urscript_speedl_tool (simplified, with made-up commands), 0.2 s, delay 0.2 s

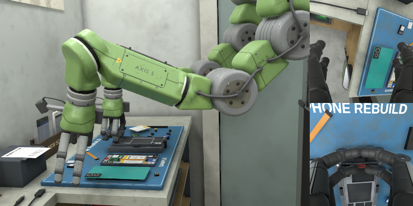R -155 311 998, -8 99 10, 16 -9 98, 0, tips 18 -8 130, 18 5 130, -18 13 131, -18 -13 131. L -197 250 677, -24 94 25, 0 -26 97, 126, tips 18 74 147, 18 -74 147, -18 -74 147, -18 74 147. Base. Camera 349, -1 19 98, 100 5 0

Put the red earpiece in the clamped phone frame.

right: speedl(in_tool([0.006, -0.006, 0.000, 0.00, 0.00, 0.00]), a=5)
right: rq_move(255)
right: set_thumb([0.000, 0.000, 0.000])
right: set_index([0.000, 0.000, 0.000])
right: set_middle([0.000, 0.000, 0.000])
right: set_ring([0.000, 0.000, 0.000])
left: speedl(in_tool([0.000, 0.000, 0.000, 0.00, 0.00, 0.00]), a=5)
left: rq_move(0)
left: set_thumb([0.000, 0.000, 0.000])
left: set_index([0.000, 0.000, 0.000])
left: set_middle([0.000, 0.000, 0.000])
left: set_ring([0.000, 0.000, 0.000])
set_base([0.000, 0.000, 0.00])
